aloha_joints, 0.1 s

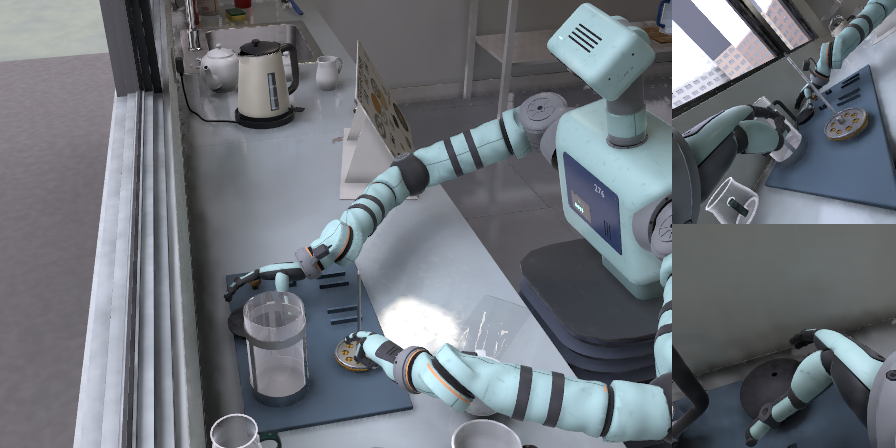R joints 73 33 -56 73 22 -54 146, 760 -62 44, 55 62 -56, 78 -63 8, 81, tips 13 -26 94, 18 101 97, 4 103 97. L joints 58 67 -37 89 133 -47 -32, 624 202 97, 21 -46 -87, -52 70 -49, 0, tips 28 -66 79, 24 -92 102, 5 -34 54. Torso joints 150. Base. Camera 866 1032 889, -20 -83 -52, -97 25 -2
[1.015, 1.162, -0.653, 1.550, 2.319, -0.812, -0.562, 0.00, 0.028, -0.066, 0.079, 0.024, -0.092, 0.102, 0.005, -0.034, 0.054, 1.278, 0.584, -0.975, 1.275, 0.380, -0.946, 2.543, 1.00, 0.013, -0.026, 0.094, 0.018, 0.101, 0.097, 0.004, 0.103, 0.097, 0.150, 0.000, 0.000, 0.000]

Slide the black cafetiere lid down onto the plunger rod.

[1.015, 1.162, -0.652, 1.551, 2.320, -0.811, -0.562, 0.00, 0.028, -0.067, 0.078, 0.024, -0.092, 0.102, 0.005, -0.033, 0.054, 1.276, 0.550, -0.979, 1.222, 0.342, -0.916, 2.547, 1.00, 0.013, -0.024, 0.096, 0.018, 0.100, 0.097, 0.004, 0.101, 0.099, 0.150, 0.000, 0.000, 0.000]
